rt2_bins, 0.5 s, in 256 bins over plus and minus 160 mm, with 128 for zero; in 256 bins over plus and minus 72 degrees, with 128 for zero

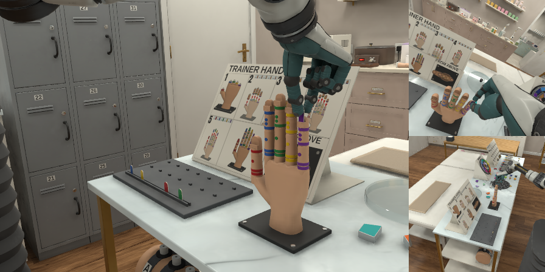R 466 -654 228, 10 21 -97, 99 -9 8, 0, tips 16 38 124, 16 56 126, 6 45 62, -10 43 56, -22 41 51. Base. Camera -3 -1021 331, 58 78 -24, 79 -61 -5

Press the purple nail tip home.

0 129 128 133 128 128 128 236 127 126 128 128 130 128 128 127 136 128 127 133 128 126 132 128 128 128
